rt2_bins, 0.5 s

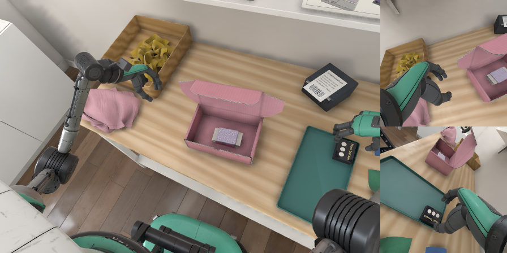R 570 -448 89, 1 0 -100, 16 99 0, 64, tips 15 7 124, 23 86 125, 6 86 125, -10 40 66, -22 39 60. L 541 162 188, -16 -34 -93, -99 1 17, 40, tips 15 -20 124, 23 -74 125, 6 -74 125, -10 -40 66, -22 -39 60. Base. Camera 213 -214 776, 36 32 -88, 34 -92 -19

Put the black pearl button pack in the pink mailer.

0 128 128 114 123 93 133 84 128 128 128 128 128 128 128 128 128 128 128 128 128 128 128 128 128 128 128 128 128 151 128 128 128 128 128 128 128 128 128 128 128 128 128 128 128 128 128 128
